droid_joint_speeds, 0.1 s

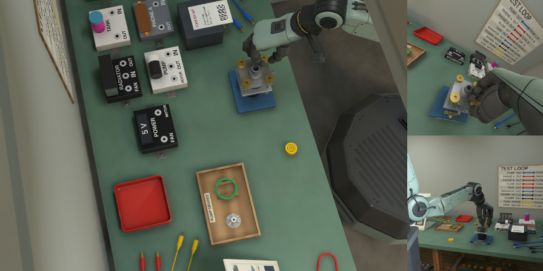R joints 46 6 95 5 -64 -7, 478 -368 136, 0 0 -100, 77 -64 0, 12, tips 17 42 148, 30 65 148, 6 80 150, -13 52 68. Torso joints 825. Base. Camera 1051 164 1591, -20 -29 -94, -83 56 1

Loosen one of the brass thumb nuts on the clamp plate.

[0.00, 0.00, 0.00, 0.00, 0.00, 0.00, 0.80, 0.005, -0.056, 0.007, 0.005, 0.072, 0.005, 0.006, 0.045, -0.001, 0.000, -0.004, 0.031, 0.000, 0.000, 0.000, 0.00]
